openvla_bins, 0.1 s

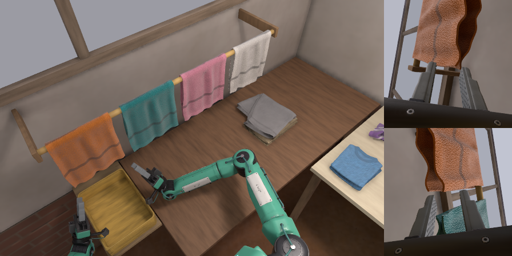R -237 167 1165, -64 -57 -51, 50 19 -84, 32. L -436 292 1075, 4 -98 -20, -49 -19 85, 32. Base. Camera 1258, -4 -65 -76

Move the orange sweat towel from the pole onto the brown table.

125 125 126 128 128 128 74 128 124 128 128 128 128 74 128 128 128
